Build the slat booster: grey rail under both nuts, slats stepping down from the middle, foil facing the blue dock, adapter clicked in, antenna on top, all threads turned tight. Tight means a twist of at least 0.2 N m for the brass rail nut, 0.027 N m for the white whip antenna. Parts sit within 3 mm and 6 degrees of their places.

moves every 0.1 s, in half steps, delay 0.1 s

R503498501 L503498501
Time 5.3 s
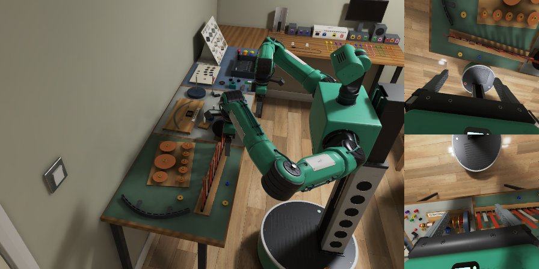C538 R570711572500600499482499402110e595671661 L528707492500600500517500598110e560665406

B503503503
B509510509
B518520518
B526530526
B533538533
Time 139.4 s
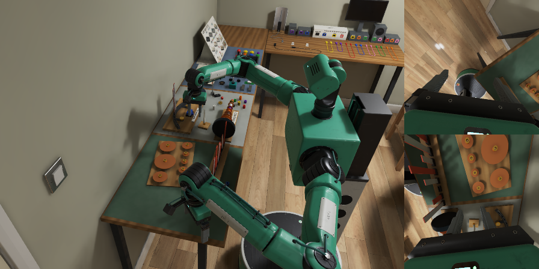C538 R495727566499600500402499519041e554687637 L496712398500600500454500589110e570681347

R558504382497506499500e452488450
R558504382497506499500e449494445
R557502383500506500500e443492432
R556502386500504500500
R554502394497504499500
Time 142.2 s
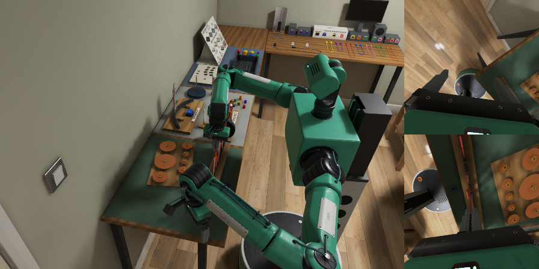C538 R516735520499600499404499526003e533688612 L495712398500600500454500589110e570681347

R483452507500512500500
R471448510500524500500
R495426503500544500500e504450492
R533402495500560500500e509430492
R560390489501566502500e513422491
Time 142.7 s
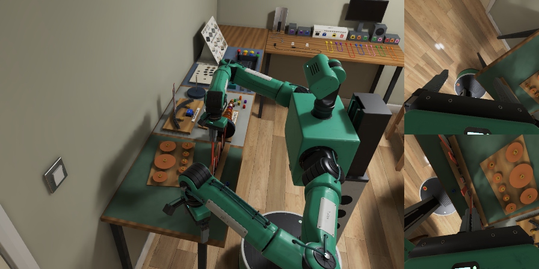C538 R515718520499600499416500555003e535676611 L495712398500600500454500589110e570681347

R568390493501566502500e519420492
R560394518500576500500e535424513
R542402549497586499500e553432539
R514430587497588499500
R487458614500584500500
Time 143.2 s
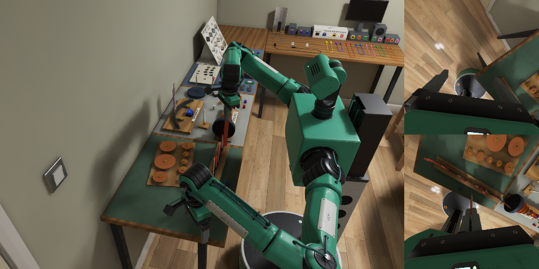C538 R527691532499600499482500598003e546657618 L496712398500600500454500589110e569681347

R469482626500576500500
R461494625500566500500
R459500623502562499500e570504566
R461498625502562499500e572498558
R461496625501562502500e563510552
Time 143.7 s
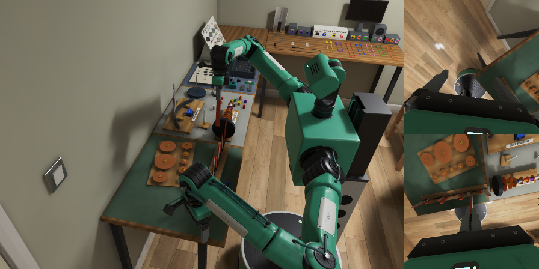C538 R516689566500600500543501590003e566659638 L496712398500600500453500589110e570681347

R459500626501562502500e550520543
R456500625501562502500e542520534
R456500625501562502500
R458498624501562502500
R458498624500562500500
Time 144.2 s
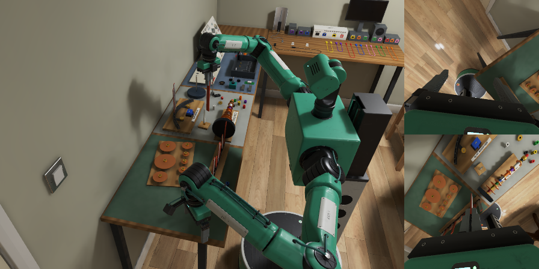C538 R504689599499600499586501551003e578665648 L496712398500600500454500589110e570681347

R458500624500562500500
R456500625503562501500e508504504
R455500624503562501500e499498498
R455500624503562501500e489500495
R452510619503566501500e476500489
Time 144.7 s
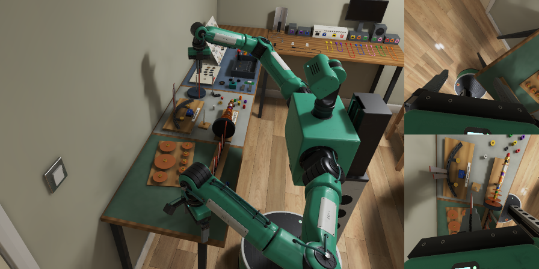C538 R494690630500600499600500500003e580667650 L496712398500600500454500589110e570681347

R446522613501568502500e465500483
R436544598501550502500
R427566582503528501500
R424584555503512501500
R424596534
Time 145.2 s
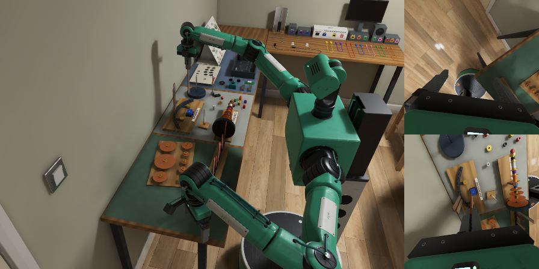C538 R476704655500600499592499461003e567670644 L495712398500600500454500589110e570681347

R427602520
R432598514
R452580508
R475558502
R492530498
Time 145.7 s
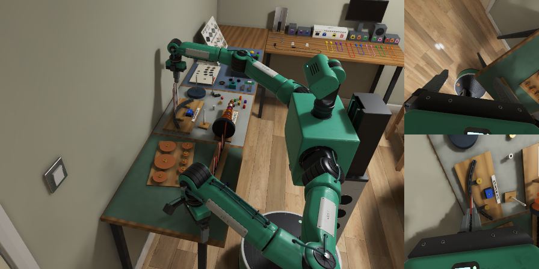C538 R462727659500600500592500461003e553680635 L495712398500600500454500589110e570681347

hold
hold
hold
hold
hold
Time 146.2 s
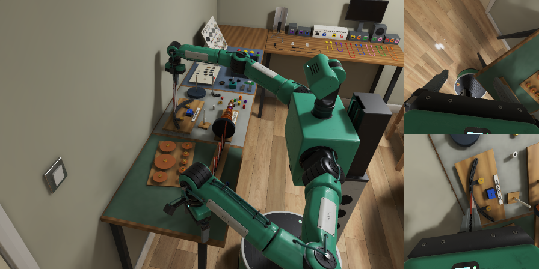C538 R461728659500600500592500462003e552681635 L496712398500600500453500589110e570681347

hold
R503500498
hold
R503498498
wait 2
R504500502
R503502505
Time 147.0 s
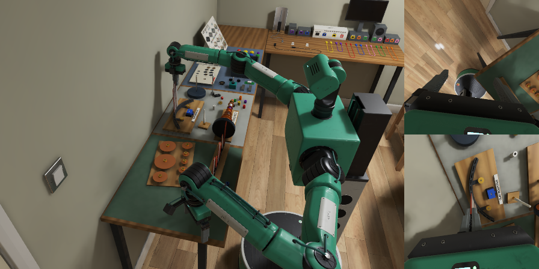C538 R462728658500600500592500462003e552681635 L496712398500600500454500589110e570681347

R503504505
R503506501
R503506498
R502504496
R502504499
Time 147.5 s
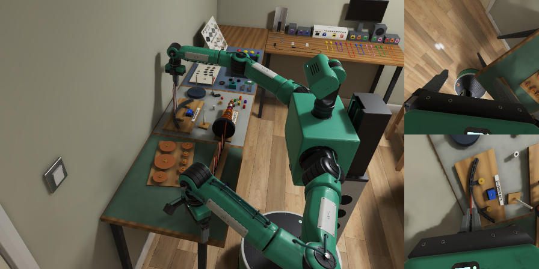C538 R462730659500600500592500462003e552682635 L496712398500600500454500589110e570681347

R502504499
hold
hold
R504498499
hold
hold
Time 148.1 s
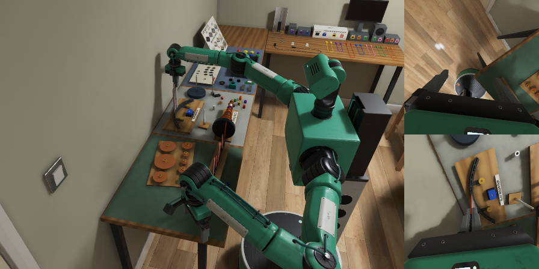C538 R461731659500600500592500462003e552682635 L496712398500600500454500589110e570681347

R502506499
R502514499
R504516499
R504514499
R503508501498496501500
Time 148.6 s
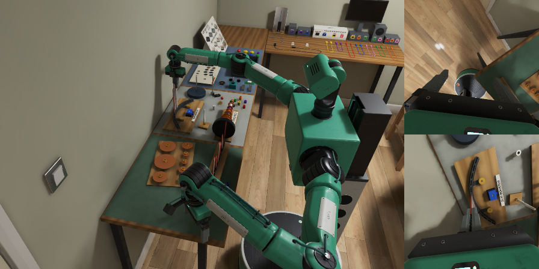C538 R461734659500600500592500462003e553683636 L495712398500600500454500589110e570681347

R503502501498492501500
hold
hold
R503502501500498500510
R503502501500498500506
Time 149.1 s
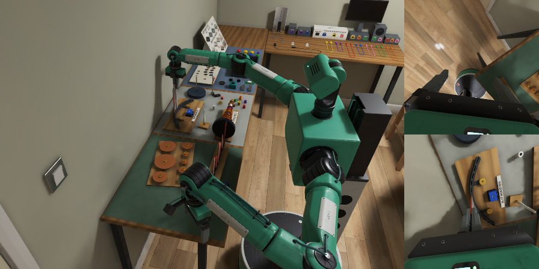C538 R462735659499600500594501465003e553684636 L496712398500600500454500589110e570681347

hold
hold
R504496499
R503486498
R503474498
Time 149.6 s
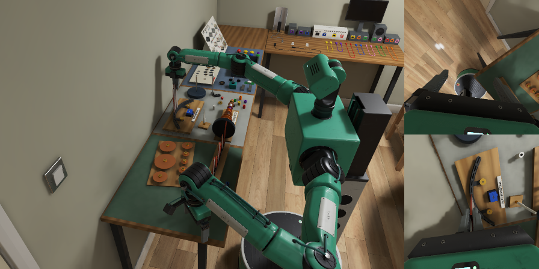C538 R462734659499600500594500466007e553683636 L496712398500600500454500589110e570681347

R502462499
R503456498
R506454484500492500500
R512454463500482500531
R520452429500466500500
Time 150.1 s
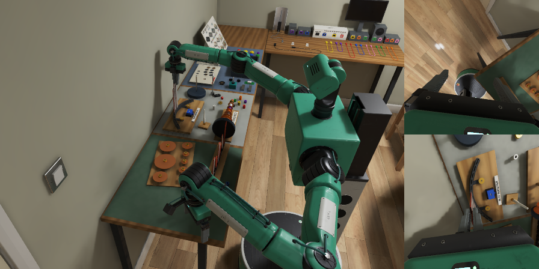C538 R462725656499600500595501470007e554678636 L495712398500600500454500589110e570681347

R527452400500452500500e529472519
R531462381500442500500e527476516
R533474372500436500500e518484509
R532486371500434500500
R532494371499434498500
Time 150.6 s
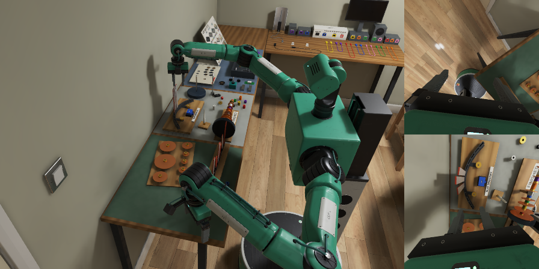C538 R469715624499600501597501525038e561673641 L496712398500600500453500589110e570681347

R533498370497436499500
R533500370497436499500
R533500370500438500500
R532500368500438500500e470490472
R532500371499438498500e465488466
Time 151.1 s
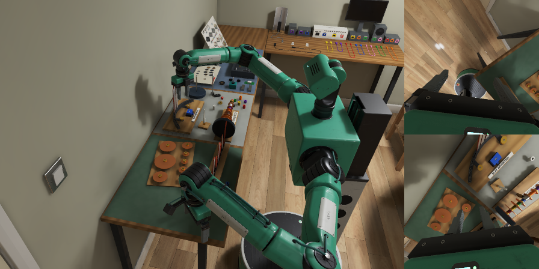C538 R477715592498600500571501571038e558672637 L496712398500600500454500589110e570681347

R532498371499438498500e458490458
R532498371498438501500e456494455
R533498372498438501500e454494449
R533500372499440498500e451494441
R533500372500440500500
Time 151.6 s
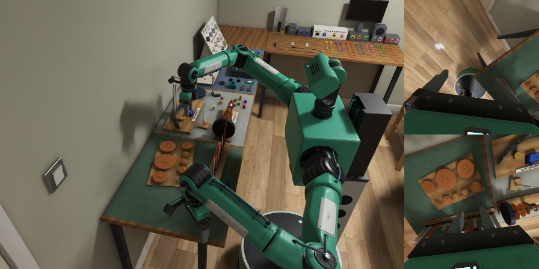C538 R485715557499600500520501598038e546669625 L496712398500600500454500589110e570681347

R531498374500438500500
R531498374500438500500
R533498372500440500500
R533500372500440500500
R532506375497438499500
